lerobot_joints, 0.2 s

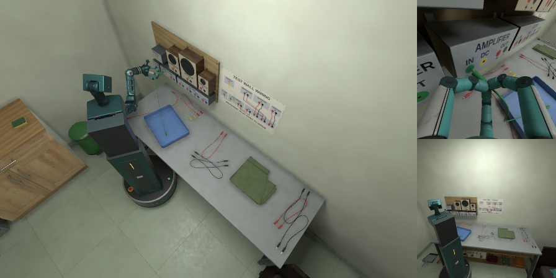R joints 16 43 91 -60 -71 158, 523 -361 287, -31 -86 -40, -85 44 -30, 0, tips 0 -5 134, 8 5 138, -8 5 138. Torso joints 555. Base. Camera -979 -355 1620, 50 -14 -86, -29 -96 0
{"j1.pos": 16.1, "j2.pos": 43.1, "j3.pos": 90.6, "j4.pos": -60.0, "j5.pos": -71.1, "j6.pos": 158.4, "grip.pos": 0, "thumb_x.pos": 0.0, "thumb_y.pos": -5.3, "thumb_z.pos": 133.8, "index_x.pos": 8.3, "index_y.pos": 4.8, "index_z.pos": 137.8, "middle_x.pos": -8.4, "middle_y.pos": 4.8, "middle_z.pos": 137.8, "t1.pos": 554.9, "forward.pos": 0.0, "left.pos": 0.0, "turn_left.pos": 0.0}

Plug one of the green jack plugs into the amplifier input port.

{"j1.pos": 16.5, "j2.pos": 43.5, "j3.pos": 89.4, "j4.pos": -59.8, "j5.pos": -70.4, "j6.pos": 158.9, "grip.pos": 10, "thumb_x.pos": 0.0, "thumb_y.pos": 8.7, "thumb_z.pos": 122.3, "index_x.pos": -16.2, "index_y.pos": -9.2, "index_z.pos": 112.1, "middle_x.pos": 16.7, "middle_y.pos": -9.2, "middle_z.pos": 111.2, "t1.pos": 554.8, "forward.pos": 0.0, "left.pos": 0.0, "turn_left.pos": 0.0}
